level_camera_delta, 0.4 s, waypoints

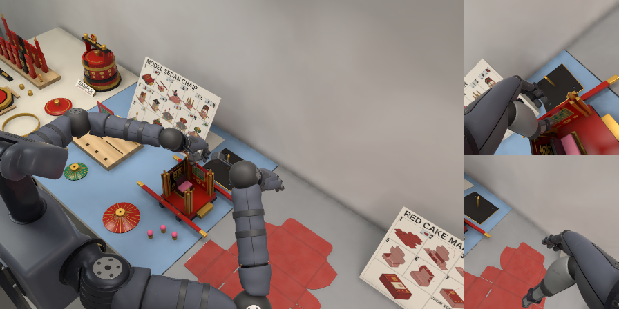R 128 981 758, 0 100 0, 64 0 77, 96, tips 15 -12 123, 21 106 124, 4 106 125, -13 107 122, -28 104 102. L -56 1178 1060, 3 100 4, -67 5 -74, 27, tips 15 -26 124, 24 -68 126, 6 -68 126, -10 -42 64, -21 -39 59. Camera 1353, 4 73 68, 100 -6 0

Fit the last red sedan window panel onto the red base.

R500500500500500500500 L446460544499500500501t500501500i500500500m500500500r500501501l500500500
